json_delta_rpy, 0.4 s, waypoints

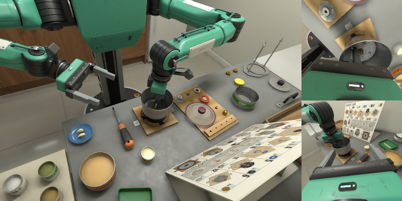R 510 -168 182, 63 73 -26, 76 -65 0, 110. L 537 24 62, -1 -1 -100, 76 -65 0, 8. Base. Camera 906 -230 550, -58 35 -74, 46 89 6

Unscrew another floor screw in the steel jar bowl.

{"right": {"position": {"x": -0.2, "y": 0.3, "z": 0.0}}, "left": {"position": {"x": -0.6, "y": 0.9, "z": -0.8}, "rotation": {"roll": 0.4, "pitch": -0.4, "yaw": 52.3}, "grip": 0.00}, "base": {"forward": 0.0, "left": 0.1, "turn_left": 0.0}}
